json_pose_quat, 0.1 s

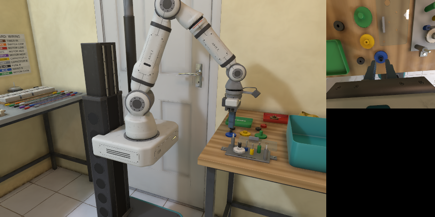R 434 137 876, -1 0 -100, 1 -100 0, 24. Base. Camera 594 -821 1236, -44 85 -29, 89 45 -2
{"arm": {"position": [0.434, 0.137, 0.876], "rotation": [0.001, -1.000, -0.007, 0.003], "gripper": 0.024}, "base": [0.000, 0.000, 0.000]}

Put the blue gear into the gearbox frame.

{"arm": {"position": [0.434, 0.136, 0.863], "rotation": [0.002, -1.000, -0.007, 0.003]}, "base": [0.000, 0.000, -0.001]}
